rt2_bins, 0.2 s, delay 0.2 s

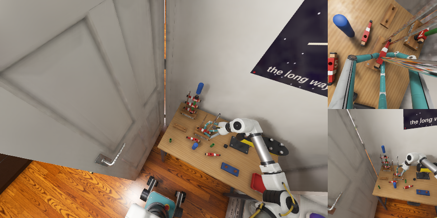R 664 -120 65, 7 44 -90, 100 -9 4, 23, tips 0 -16 200, 16 10 200, -16 11 200. Base. Camera 214 19 984, 46 21 -86, 40 -91 -1

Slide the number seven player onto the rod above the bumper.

0 128 128 129 128 128 128 212 128 125 128 130 129 128 126 128 128 128 128 128
